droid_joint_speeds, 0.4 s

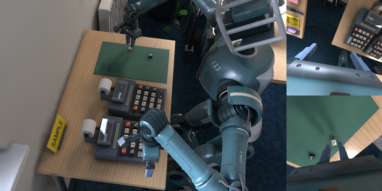R joints 99 58 -118 89 -85 70 -21, 485 -362 839, 0 -1 -100, 77 -63 0, 25. L joints 118 85 -90 116 -75 114 -138, 328 401 1066, 0 0 -100, 15 -99 0, 110. Torso joints 353. Base. Camera 353 849 1963, 2 -61 -79, -99 -11 7

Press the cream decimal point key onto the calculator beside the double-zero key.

[-0.13, -0.05, -0.01, -0.05, -0.04, -0.13, 0.02, 0.77, 0.00, 0.00, 0.00, 0.00, 0.00, 0.00, 0.00, 0.00, 0.000, 0.000, 0.000, 0.000]
